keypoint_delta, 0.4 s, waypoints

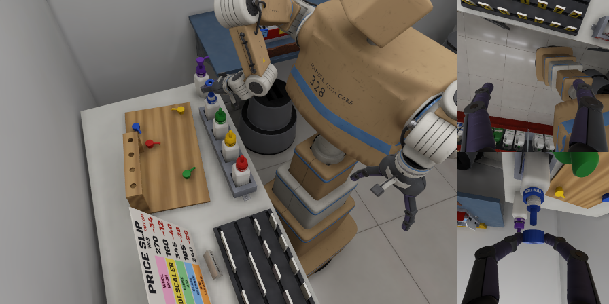R -60 823 856, -45 61 65, -83 -1 -56, 29, tips 0 -22 146, 0 23 146. L 344 671 327, 0 100 0, -57 0 82, 126, tips 0 75 146, 0 -74 147. Base. Camera 1876, 0 83 56, 100 0 0

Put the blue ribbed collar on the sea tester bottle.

R502536498485495495510495512t500516495i500477491 L500500500 B500500500
